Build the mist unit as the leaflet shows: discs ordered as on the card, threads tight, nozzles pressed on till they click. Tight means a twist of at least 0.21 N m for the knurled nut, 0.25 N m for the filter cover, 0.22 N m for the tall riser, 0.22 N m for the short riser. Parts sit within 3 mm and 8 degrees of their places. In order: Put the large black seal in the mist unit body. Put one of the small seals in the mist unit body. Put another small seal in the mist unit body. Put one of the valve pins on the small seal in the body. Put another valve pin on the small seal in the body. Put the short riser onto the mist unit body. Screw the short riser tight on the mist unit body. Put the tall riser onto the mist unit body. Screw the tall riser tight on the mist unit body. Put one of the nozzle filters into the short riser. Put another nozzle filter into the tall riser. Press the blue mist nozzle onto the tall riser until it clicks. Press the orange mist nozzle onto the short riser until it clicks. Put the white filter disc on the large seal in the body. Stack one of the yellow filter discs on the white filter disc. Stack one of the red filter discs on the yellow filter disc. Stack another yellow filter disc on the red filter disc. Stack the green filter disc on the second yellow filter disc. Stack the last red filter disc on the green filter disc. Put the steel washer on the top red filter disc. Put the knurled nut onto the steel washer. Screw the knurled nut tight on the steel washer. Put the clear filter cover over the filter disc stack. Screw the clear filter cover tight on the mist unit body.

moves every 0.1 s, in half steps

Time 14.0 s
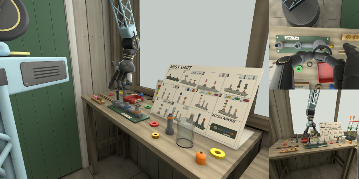C514 R480551457479597485443500582000t500486657i530601673m500509660r470600673e463386416

R500544500
R500540500
R500536500
R500532500
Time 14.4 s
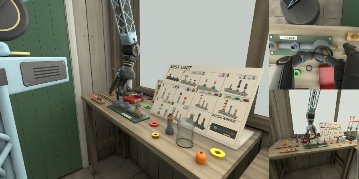C514 R480560457479597485443500582000t500487657i530601673m500509660r470600673e466392421

R500524500
R498516499
R500512500
hold
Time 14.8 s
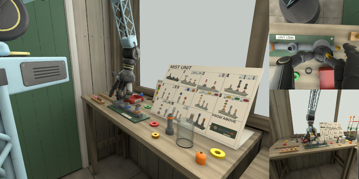C514 R480564457479597485443500582000t500487657i530601673m500509660r470600673e468395423

hold
hold
Rt500501500m500497499
Rt500499500m500499500
Rm500501500
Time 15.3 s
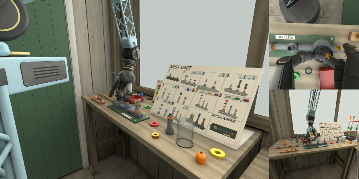C514 R480565457479597485443500582000t500486657i530601673m500509660r470600673e468395423

hold
Rt500498500m500502500
Rt500497500i500504498m500504500r500504498
Rt500494500i500513492m500507500r500513492
